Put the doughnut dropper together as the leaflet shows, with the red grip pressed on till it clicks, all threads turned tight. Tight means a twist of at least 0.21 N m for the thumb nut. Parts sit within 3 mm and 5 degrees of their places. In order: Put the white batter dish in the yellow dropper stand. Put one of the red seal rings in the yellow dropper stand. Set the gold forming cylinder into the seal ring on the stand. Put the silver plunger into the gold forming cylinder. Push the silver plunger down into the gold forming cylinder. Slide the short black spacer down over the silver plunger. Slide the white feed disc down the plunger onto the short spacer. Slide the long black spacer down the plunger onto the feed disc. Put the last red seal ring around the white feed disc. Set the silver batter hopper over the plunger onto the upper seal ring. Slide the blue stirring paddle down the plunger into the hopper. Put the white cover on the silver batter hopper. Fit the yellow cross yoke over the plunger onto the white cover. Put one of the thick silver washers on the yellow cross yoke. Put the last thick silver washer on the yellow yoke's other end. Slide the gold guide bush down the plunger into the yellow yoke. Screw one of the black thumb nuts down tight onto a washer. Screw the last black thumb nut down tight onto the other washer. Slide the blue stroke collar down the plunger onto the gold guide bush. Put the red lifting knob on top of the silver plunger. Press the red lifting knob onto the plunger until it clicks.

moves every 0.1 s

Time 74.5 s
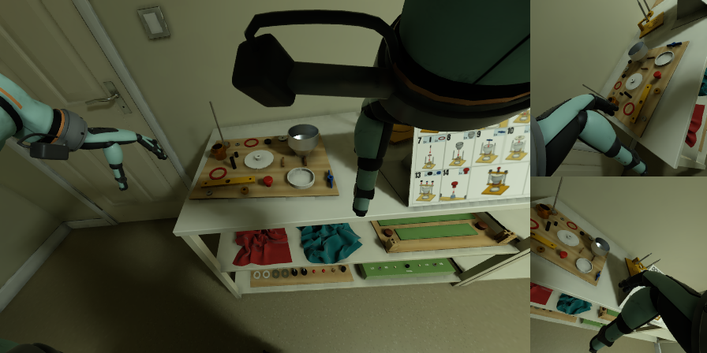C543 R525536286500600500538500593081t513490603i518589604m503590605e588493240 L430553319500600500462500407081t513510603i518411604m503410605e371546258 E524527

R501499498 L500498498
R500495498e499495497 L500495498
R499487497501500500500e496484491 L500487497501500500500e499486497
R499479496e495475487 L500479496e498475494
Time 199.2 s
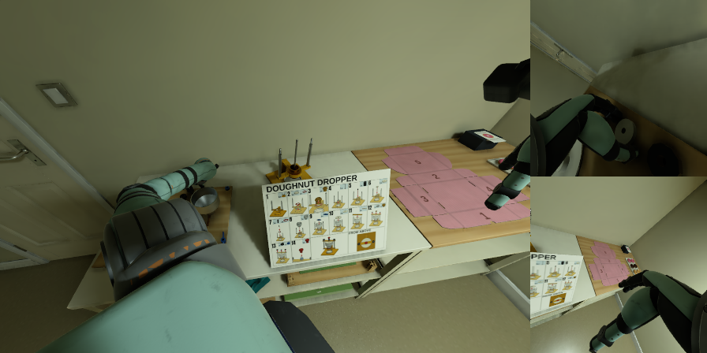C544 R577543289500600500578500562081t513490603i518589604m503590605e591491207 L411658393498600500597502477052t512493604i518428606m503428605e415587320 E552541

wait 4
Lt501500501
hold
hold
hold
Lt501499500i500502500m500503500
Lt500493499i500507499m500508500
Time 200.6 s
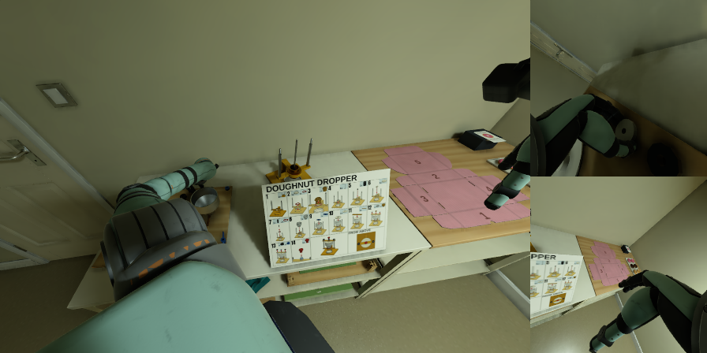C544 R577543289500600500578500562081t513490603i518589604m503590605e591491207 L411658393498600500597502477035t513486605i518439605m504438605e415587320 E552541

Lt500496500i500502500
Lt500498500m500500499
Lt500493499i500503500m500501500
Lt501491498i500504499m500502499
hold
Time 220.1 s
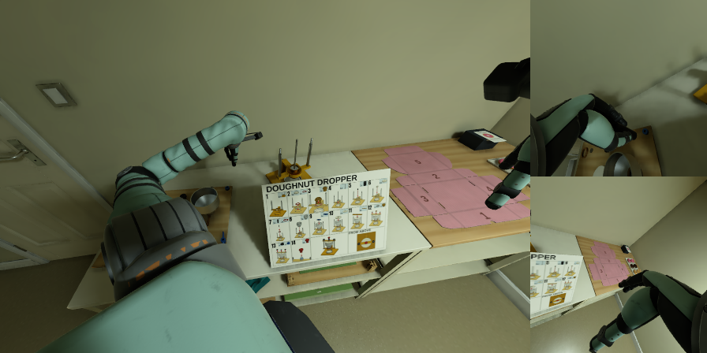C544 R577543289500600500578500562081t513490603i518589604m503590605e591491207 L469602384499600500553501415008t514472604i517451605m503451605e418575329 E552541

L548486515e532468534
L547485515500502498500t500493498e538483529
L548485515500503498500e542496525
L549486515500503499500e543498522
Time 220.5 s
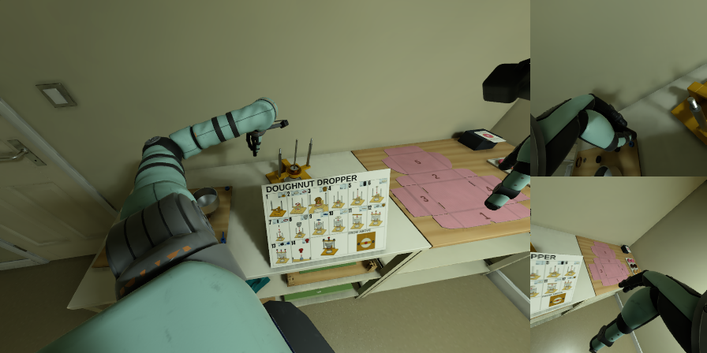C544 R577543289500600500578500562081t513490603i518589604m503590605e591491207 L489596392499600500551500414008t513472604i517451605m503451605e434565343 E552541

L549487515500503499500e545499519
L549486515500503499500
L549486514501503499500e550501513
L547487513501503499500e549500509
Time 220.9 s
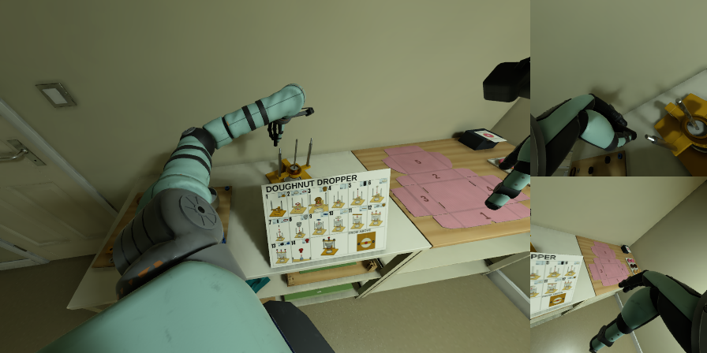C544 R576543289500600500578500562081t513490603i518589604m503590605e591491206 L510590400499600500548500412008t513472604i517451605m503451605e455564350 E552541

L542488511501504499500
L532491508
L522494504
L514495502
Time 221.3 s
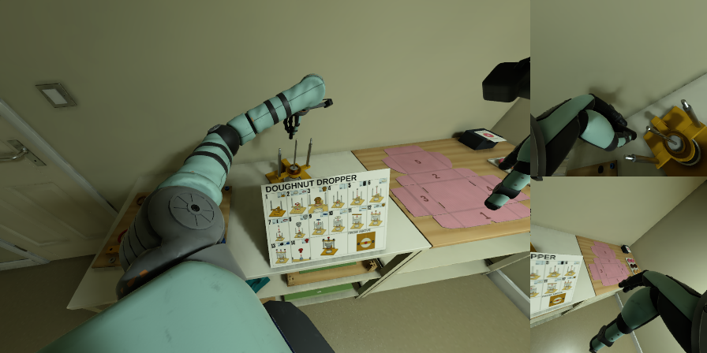C544 R576543289500600500578500562081t513490603i518589604m503590605e590491206 L524587405499600500546500411008t513472604i517451605m503451605e470564352 E552541

L508497500t500494499i500504499
Lt500495499m500501500
L501498498
hold
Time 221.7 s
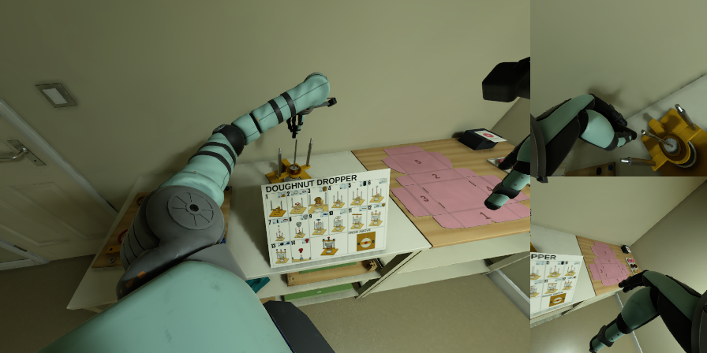C544 R576543289500600500578500562081t513490603i518589604m503590605e590491206 L526586405500600500545500411009t513472604i517451605m503451605e472564352 E552541

hold
hold
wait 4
L499498497
hold
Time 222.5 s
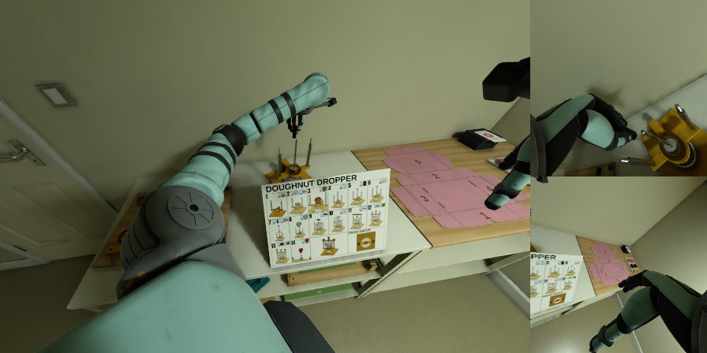C544 R576543289500600500578500562081t513490603i518589604m503590605e590491206 L526586405500600500545500411009t513472604i517451605m503451605e472564352 E552541

hold
hold
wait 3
L504500500501500500500
L508502502502500500500
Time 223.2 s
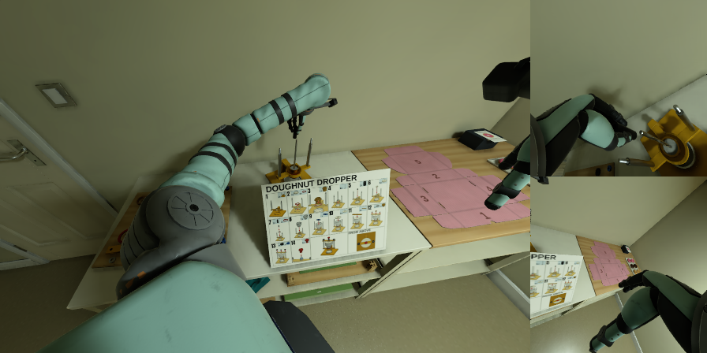C544 R576543289500600500578500562081t513490603i518589604m503590605e590491207 L527587406500600501545501411009t513472604i517451605m503451605e473564352 E552541

L508502502
L505501500501500500500
L502501499
L500501499
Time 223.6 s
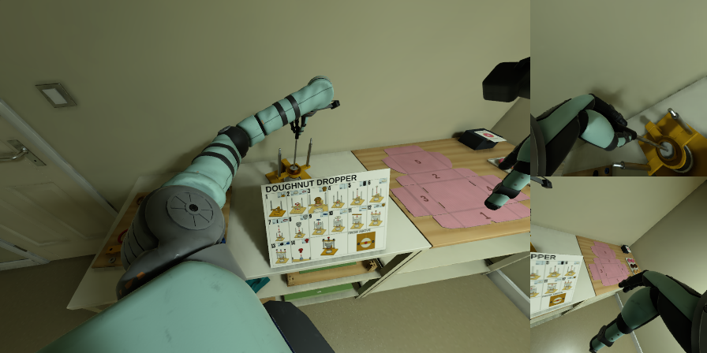C544 R576543289500600500578500562081t513490603i518589604m503590605e590491206 L529588407500600502545502411009t513472604i517451605m503451605e475565351 E552541

L499502498
L499502498
L500502498
L500502498
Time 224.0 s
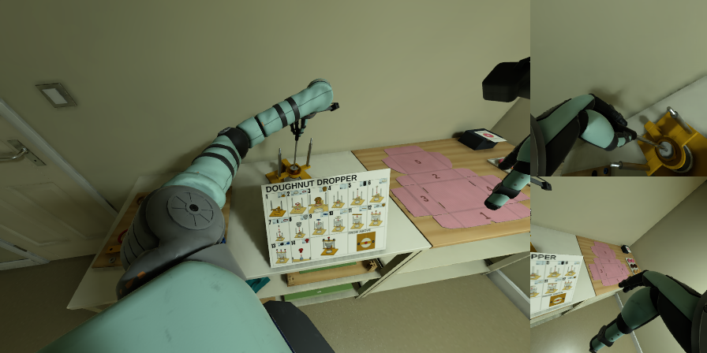C544 R576543289500600500578500562081t513490603i518589604m503590605e590491206 L529590407500600502545502411009t513472604i517451605m503451605e475566351 E552541

hold
hold
hold
L499502497502500496500
L498508497504500492500
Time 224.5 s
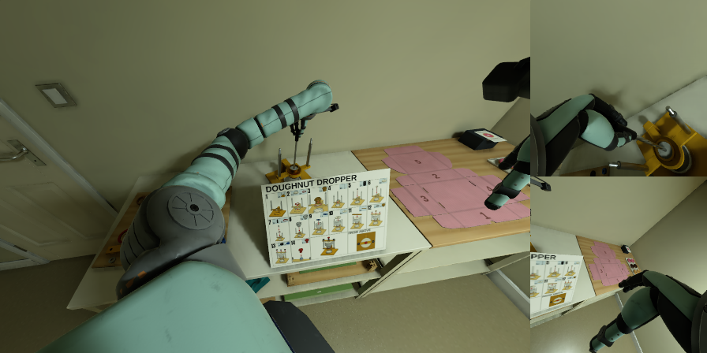C544 R576543289500600500578500562081t513490603i518589604m503590605e590491206 L529591407502600504545502411009t513472604i517451605m503451605e474567351 E552541

L497513498506500488500
L497515498507500486500
L497516497507501485500
L497518497507501485500
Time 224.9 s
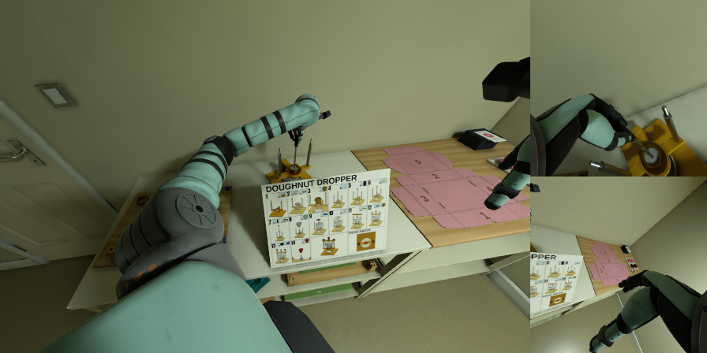C544 R576543289500600500578500562081t513490603i518589604m503590605e590491206 L529599406522597513545502411009t513472604i517451605m503451605e463572350 E552541

L498520497507500487500
L498524497505500490500
L499530498503500494500
L499536498
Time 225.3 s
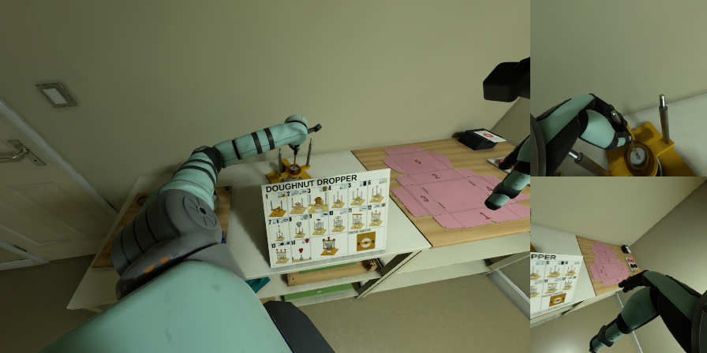C544 R576543289500600500578500562081t513490603i518589604m503590605e591491207 L529610406536591521545502411009t513472604i517450606m503451605e455578347 E552541

L499537499t502494498i500505498
L500534499
L500525498t501493498i500506498
L500517498
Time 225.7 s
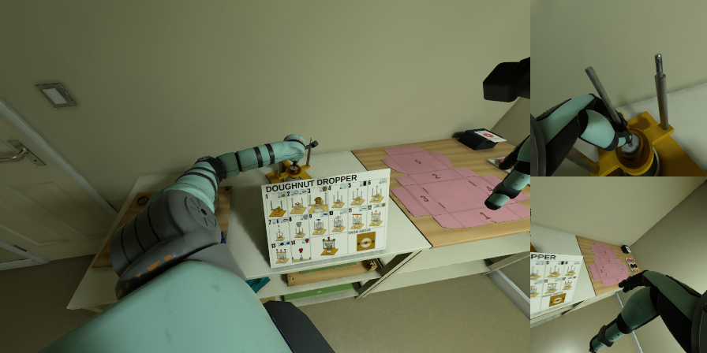C544 R576543289500600500578500562081t513490603i518589604m503590605e590491206 L529625406536591521545502411008t514472604i518451605m503451605e456585344 E552541

L499510499
L499505498
L500501498
hold
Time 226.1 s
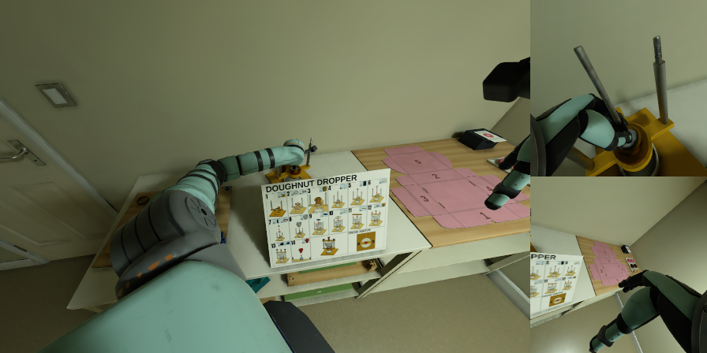C544 R576543289500600500578500562081t513490603i518589604m503590605e590491207 L529629406536591521545502411008t514472604i518451605m503451605e456586343 E552541

hold
Lt500495499i499504499
Lt500498500i500501500
Lt500501500i500499500m500499500
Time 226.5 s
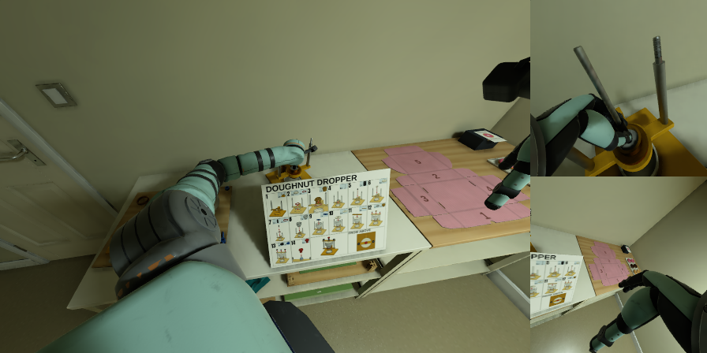C544 R576543289500600500578500562081t513490603i518589604m503590605e591491207 L529629406536591521545502411009t514472604i518451606m503451605e456586343 E552541

Lt500501500i500499500m500498500
Lt500502500i500498500m500497500
Lt500502500i500498500m500497500
Lt500505500i500494500m500494500
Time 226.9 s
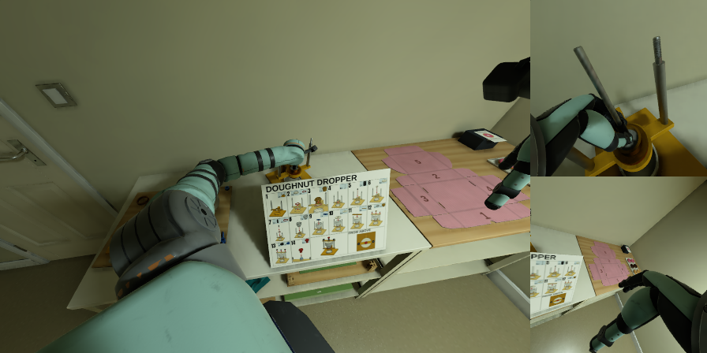C544 R576543289500600500578500562081t513490603i518589604m503590605e590491207 L529629406536591521545502411013t513474605i518449606m503448605e456586343 E552541

Lt500503500
hold
hold
Lt499501500
hold
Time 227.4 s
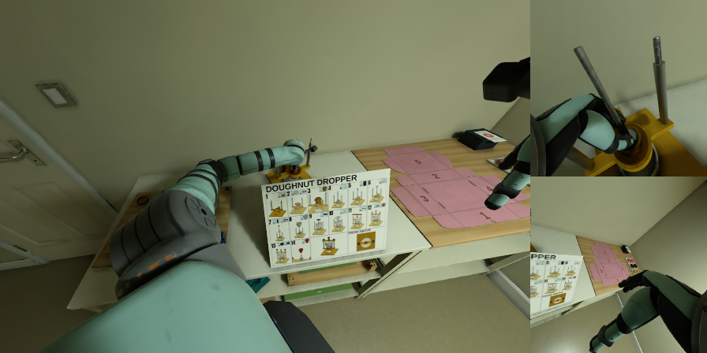C544 R576543289500600500578500562081t513490603i518589604m503590605e590491207 L529629406536591521545502411022t513478605i518443606m503443605e456586343 E552541

L500496499
L500484499
L499469498
L499456498e498481508
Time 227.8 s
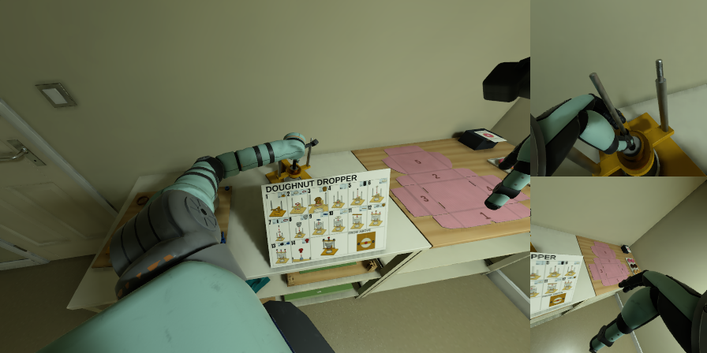C544 R576543289500600500578500562081t513490603i518589604m503590605e590491206 L529620406536591521545502411022t513478605i518443606m503443605e455584344 E552541

L500448499
L500446498
L500450498
L500461499
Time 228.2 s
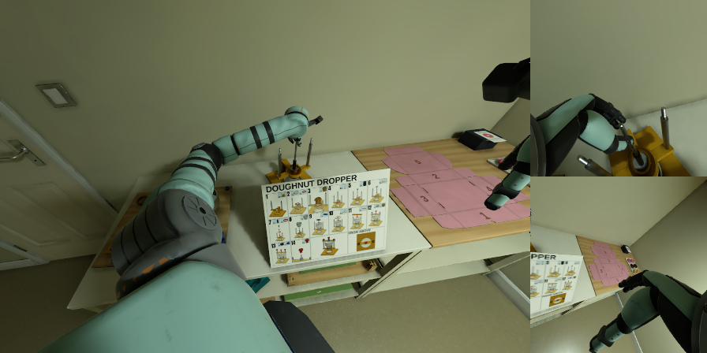C544 R576543289500600500578500562081t513490603i518589604m503590605e591491207 L529599406536591521545502411022t513478605i518443606m503443605e455575348 E552541

L500472499
L500482499
L500489499
hold
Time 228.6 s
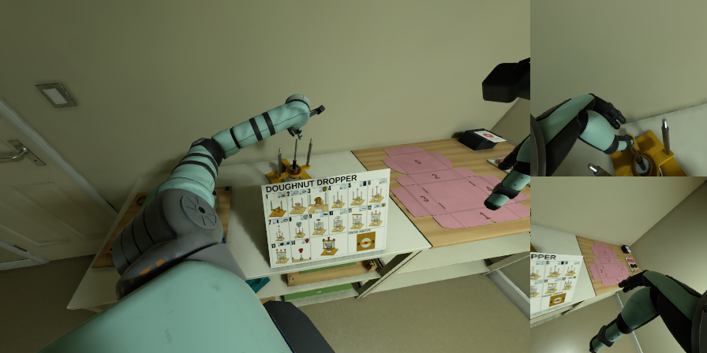C544 R576543289500600500578500562081t513490603i518589604m503590605e591491207 L529592407536591521545502411022t513478605i518443606m503443605e456572349 E552541

L500497498
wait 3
Lt500504501i499495501m500503498
Lt500513502i498485502m501514489
Lt500524501i496475500m502519474
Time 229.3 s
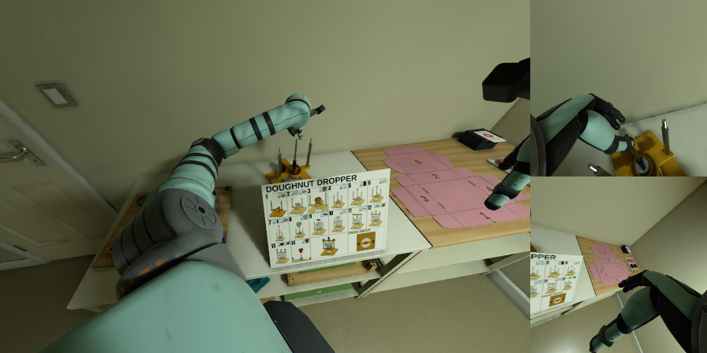C544 R576543289500600500578500562081t513490603i518589604m503590605e591491207 L529592407536591521545502411027t512482606i517437607m503448602e456572349 E552541

Lt501528498i496474497m502516464
Lm501505473
Lt500511497m500501486
Li499497499m500501495
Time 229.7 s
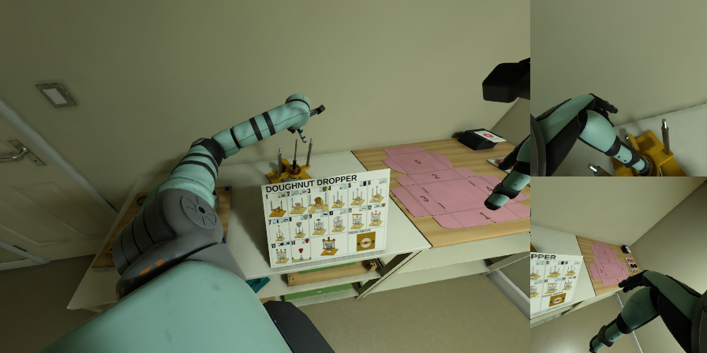C544 R576543289500600500578500562081t513490603i518589604m503590605e591491207 L529592406536591521545502411058t513508604i513412604m505463567e456572349 E552541

Lm500501496
L497497497t500494501i500503501
L487493493500499500500t500490498i500508500
L475487489500498500500t500487493i500512495
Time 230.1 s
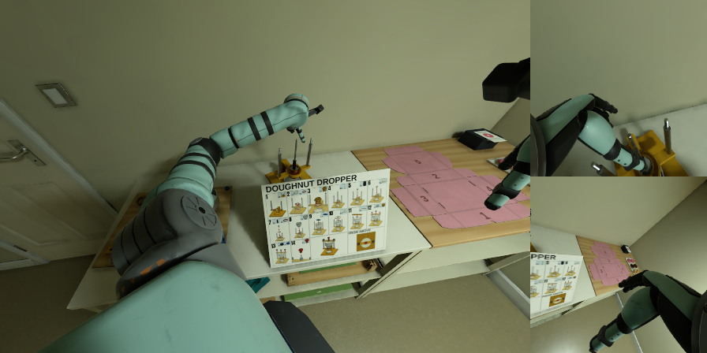C544 R576543289500600500578500562081t513490603i518589604m503590605e590491206 L526591405536591521546502411052t513504604i513415605m505464563e453571348 E552541

L463483484501497500500t500487487i500512490e464480495
L455480481501496501500t500489488i500511487
L452478479500495501500t500489492i500510491
L452479479500495501500t501490497i501510496e455462481
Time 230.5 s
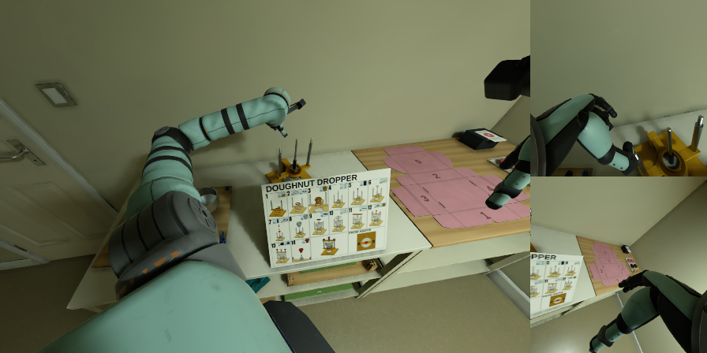C544 R576542289500600500578500562081t513490603i518589604m503590605e591491206 L508583398535591525551504414029t513489591i513432593m505464563e435559344 E552541

Re500500502 L453482478t501489499i501510499e457474476
L454486478498500501500t501494500i501504500e462503475
L452496479497499501500t500499500i500502499m500500498
L449506481497496501500t499505500i500502500m500500499
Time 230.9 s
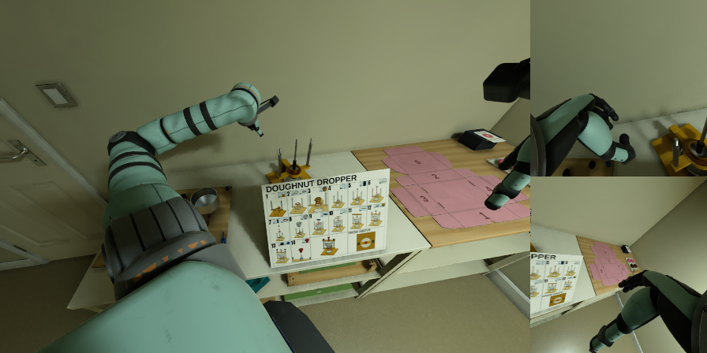C544 R577543289500600500578500562081t513490603i518589604m503590605e591491207 L488579389534591524553502415016t514480591i514439592m505464562e418559333 E552541

L450515482497493502500t500501500i500505500
L452521482496491504500t500498500m500500501
L454524482496491504500t501496500
L456526483496491504500t500496500i500501500
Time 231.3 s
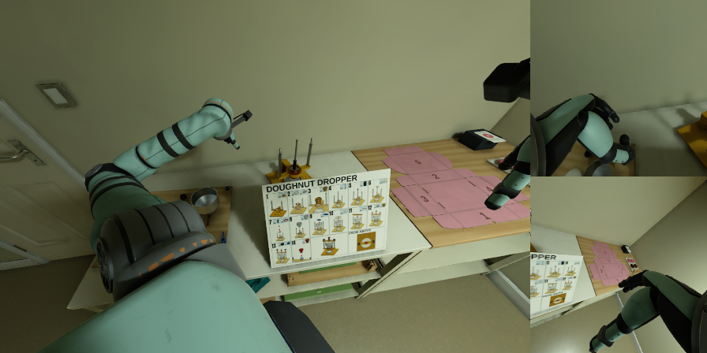C544 R577543289500600500578500562081t513490603i518589604m503590605e591491207 L467588382528593522562500421014t514480591i514444592m505464562e407571319 E552541

L455527483496491504500t500499499i500502499e484523465
L455527483496491504500t500497499i501504499m500500498
L455526483497491504500t500499500i500501500m500499500
L455526483497491503500t500499500i500501500
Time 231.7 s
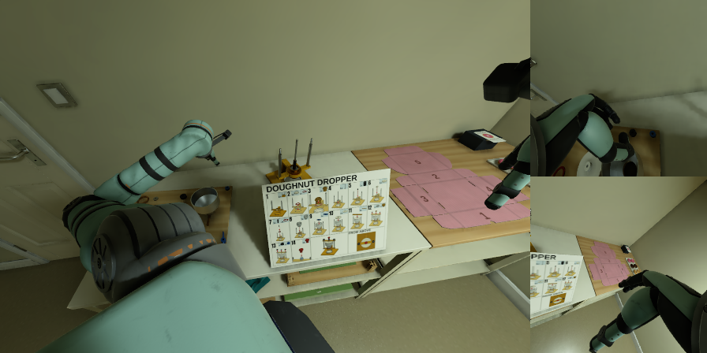C544 R577543289500600500578500562081t513490603i518589604m503590605e591491207 L447600375520596521572500430010t514477590i515446591m505464561e401580302 E552541

L456526483496491503500i499498501m500500501
L456526484496491504500
L456526484496492504500
L456526484497492503500
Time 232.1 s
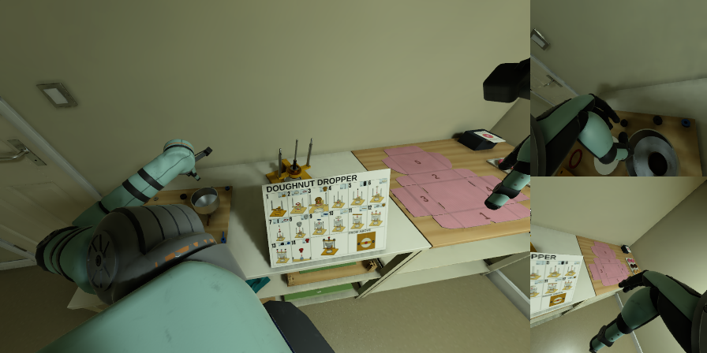C544 R577543289500600500578500562081t513490603i518589604m503590605e591491207 L427613368514598517580499440011t514477590i514444592m505464562e398586286 E552541

L456526484497491503500
L457526484496491504500
L457526484496492504500
L457526484497492504500
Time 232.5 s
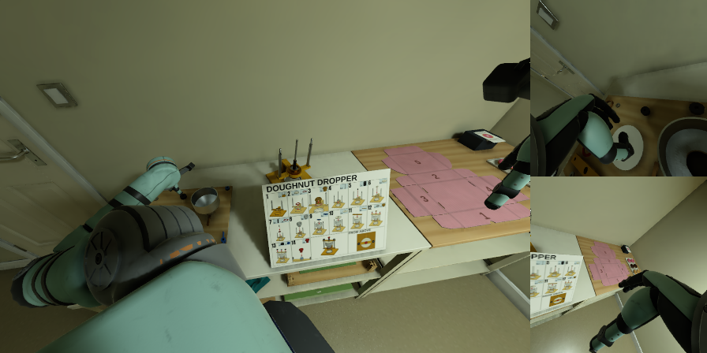C544 R577543289500600500578500562081t513490603i518589604m503590605e591491207 L407625361507599513587500451011t514477590i514444592m505464562e398588273 E552541

L457525484497491503500
L456525484497491503500
L457526483497492504500
L458526482497492504500
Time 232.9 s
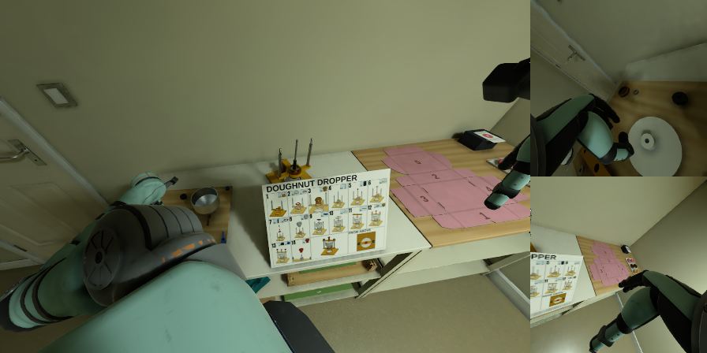C544 R577543289500600500578500562081t513490603i518589604m503590605e591491207 L388638353501600508593502462011t514477590i514444592m505464562e399589266 E552541

L459525479497490503500e501500493
L460523476497489503500
L463521474497487502500
L468519473497485501500
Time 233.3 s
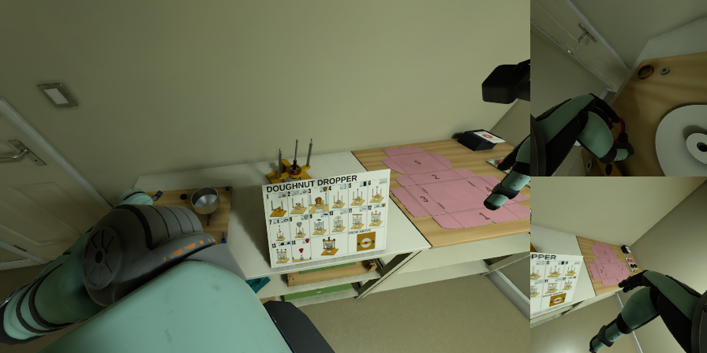C544 R577543289500600500578500562081t513490603i518589604m503590605e591491207 L368650341497600502598503482011t514477590i514444592m505464562e400591263 E552541

L476513478498487501500
L485508484499491501500
L492504490500495501500
L495502494500497501500
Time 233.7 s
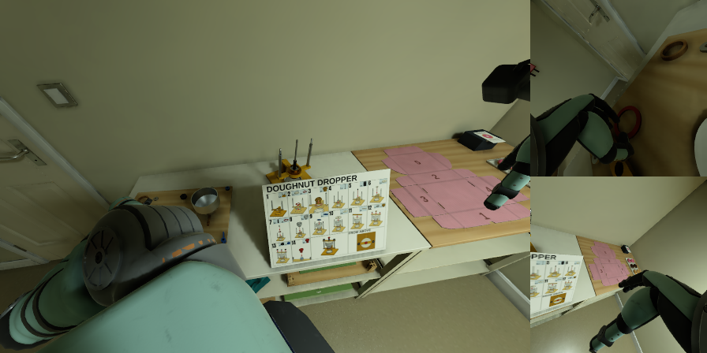C544 R577543289500600500578500562081t513490603i518589604m503590605e591491207 L362654335496600501600504494011t514477590i514444592m505464562e401592262 E552541

hold
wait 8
L501499500
hold
L501498500
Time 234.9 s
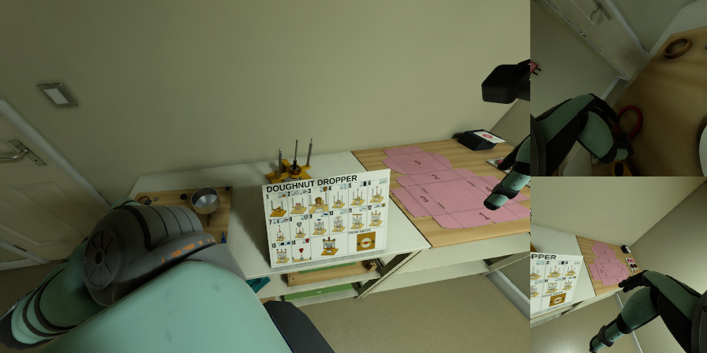C544 R577543289500600500578500562081t513490603i518589604m503590605e591491207 L361655335496600500600505494011t514477590i514444592m505464562e402592262 E552541

L501498500
hold
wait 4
L501507499
L501515499
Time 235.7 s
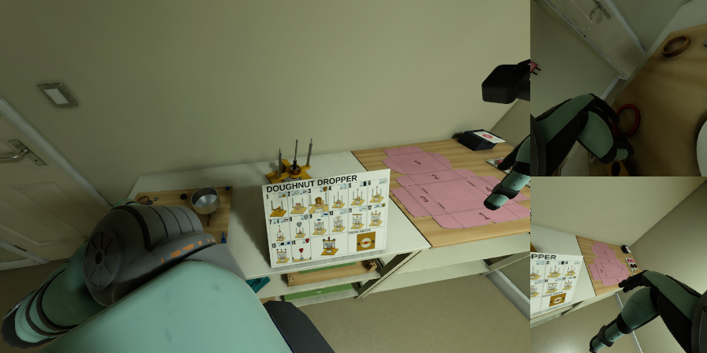C544 R577543290500600500578500562081t513490603i518589604m503590605e591491207 L362657335496600500600504494011t514477590i514444592m505464562e402593263 E552541

L500515500
L500512500
L501508499
L501504499e499500502
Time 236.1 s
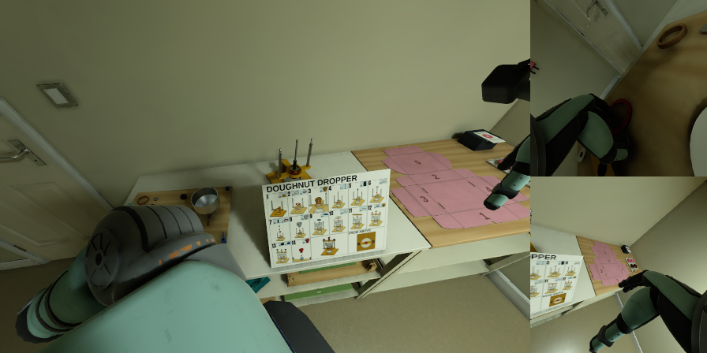C544 R577543289500600500578500562081t513490603i518589604m503590605e591491207 L361662335495600500600505494011t514477590i514444592m505464562e403595264 E552541

hold
hold
hold
Lt501500501
Lt500498501i500503500
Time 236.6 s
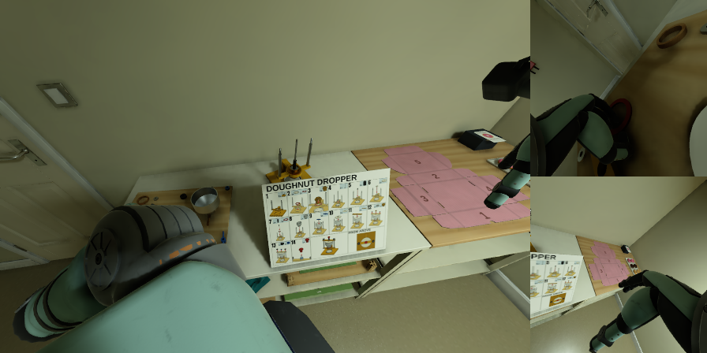C544 R577543290500600500578500562081t513490603i518589604m503590605e591491208 L361662335495600500600505494010t514477590i514444591m505464562e402595265 E552541

Lt501496501i501505500
hold
Li501505500
Li500505500
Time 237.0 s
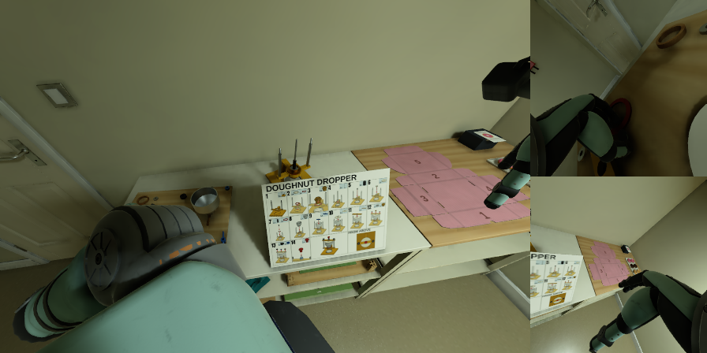C544 R577543290500600500578500562081t513490603i518589604m503590605e591491208 L361662335496600500600504494004t514474590i515450591m505464562e402595265 E552541

Lt500498500
Lt500498501i500504501
Lt500497501i500504501
Lt500497501i500504501
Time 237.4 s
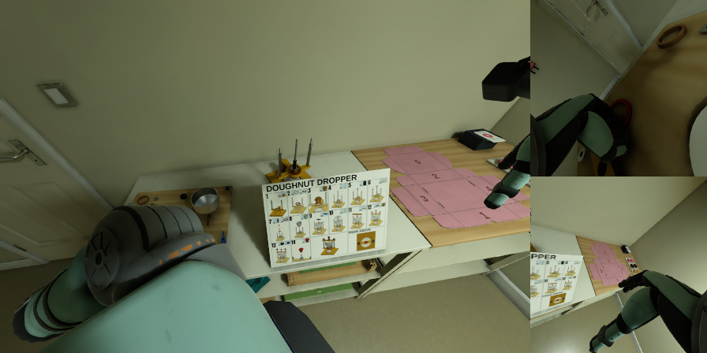C544 R577543290500600500578500562081t513490603i518589604m503590605e591491208 L361662336495600501600505494000t515472590i516454592m505464562e402595265 E552541

Lt500499500i500502500
Lt501498498i501503498
Lt501494497i501506496m500500498
Lt501491496i502508495m500500497
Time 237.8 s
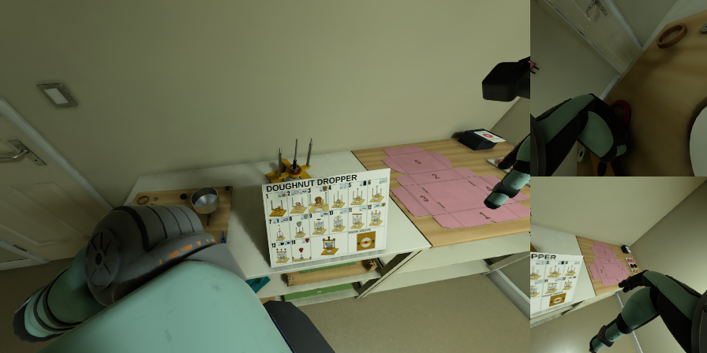C544 R577543290500600500578500562081t513490603i518589604m503590605e591491208 L361662335495600500600505494000t515471590i516455591m505464561e402595265 E552541

hold
Li501508496m500500497
hold
Lm500500497
hold
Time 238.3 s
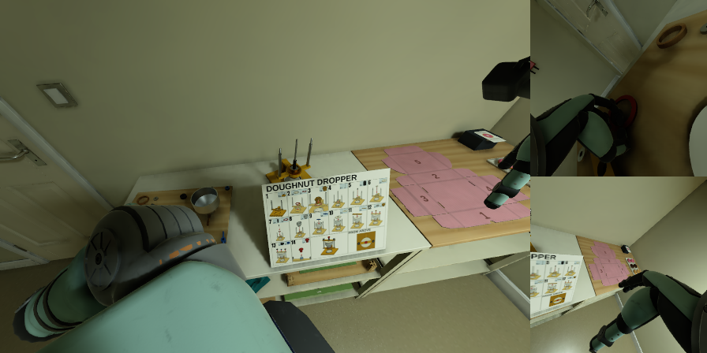C544 R577543290500600500578500562081t513490603i518589604m503590605e591491207 L361662335495600500600505494000t514471590i520455591m505464557e402595265 E552541

Lt502494497i497506496m500500497
Lt502495498i497506497
L500501499i498505497m500500498
Lt502496499i500504498m500499498
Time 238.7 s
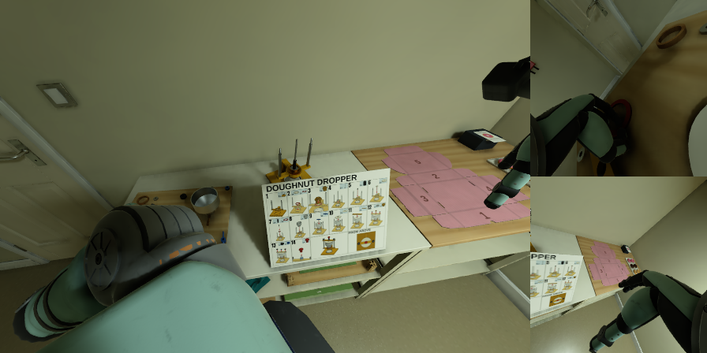C544 R577543290500600500578500562081t513490603i518589604m503590605e591491207 L361662336495600501600505494000t515471590i516455591m505464554e402595265 E552541

hold
L500500499i500503499
L500498499
L500495499m500500501
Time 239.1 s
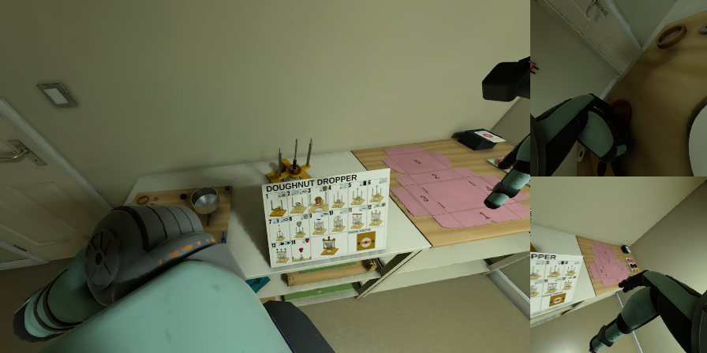C544 R577543290500600500578500562081t513490603i518589604m503590605e591491207 L361662335496600500600504494000t515471590i516455591m505463553e402595264 E552541

L500492499t501497499
L501491499t500498499
L501490499m500500501
L501489499m500500501
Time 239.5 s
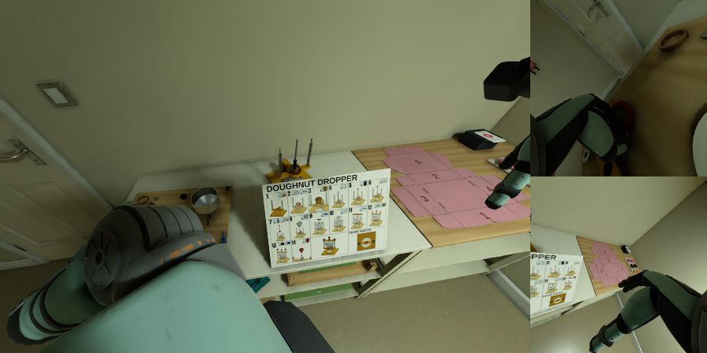C544 R577543289500600500578500562081t513490603i518589604m503590605e591491207 L361659335496600500600504494000t516471590i516455592m505463554e402594263 E552541

L500491500
L500494500
Lt500497499m500500501
hold
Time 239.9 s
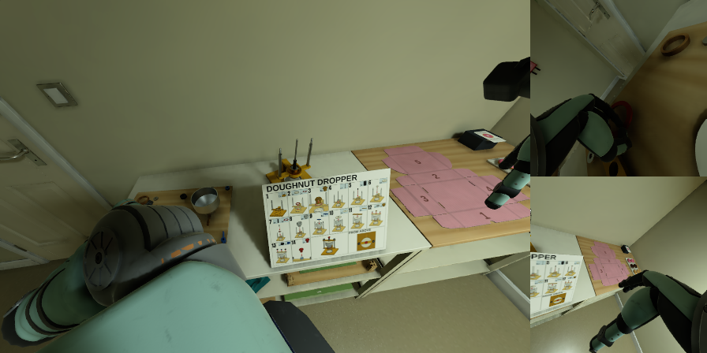C544 R577543289500600500578500562081t513490603i518589604m503590605e591491207 L361657335496600500600504494000t516471590i516455592m505463555e402593263 E552541

Li500504498
hold
L500496501
L500490510500503500500
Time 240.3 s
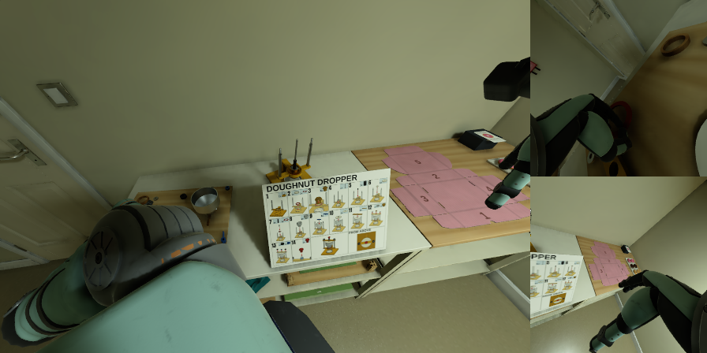C544 R577543289500600500578500562081t513490603i518589604m503590605e591491207 L361656336496600500600504494000t516471590i516455592m505463555e401593263 E552541

L499484521500506500500
L495486535501509500500
L492491546502511500500
L490497550502512500500
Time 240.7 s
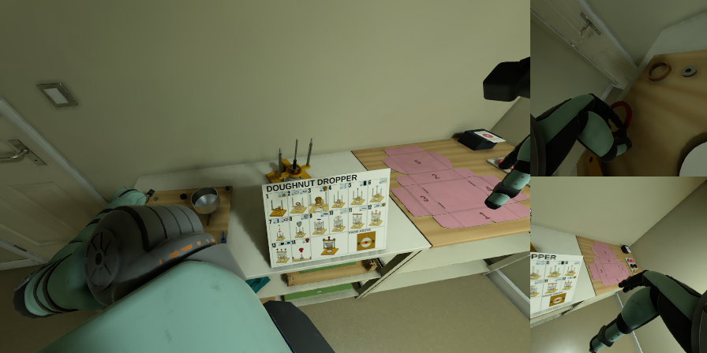C544 R577543289500600500578500562081t513490603i518589604m503590605e591491207 L359652350496600502598504482000t516471590i516455592m505463555e399590274 E552541

L490500551501512500500
L491501549501511500500
L493501544502510500500
L495501533502508501500
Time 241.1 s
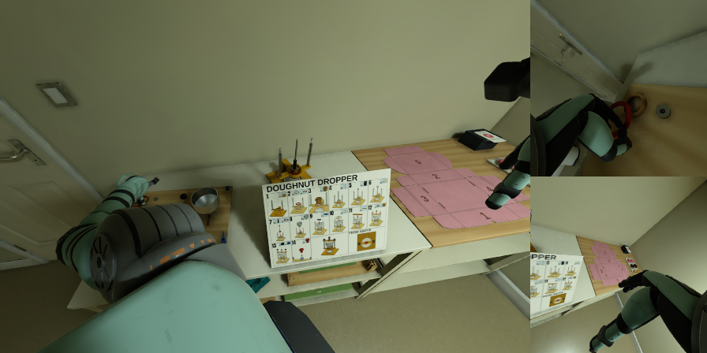C544 R577543289500600500578500562081t513490603i518589604m503590605e591491207 L355653372498600504594504466000t516471590i516455592m505463555e402589294 E552541

L497500521501506501500
L499501512
L500501506
L500500501
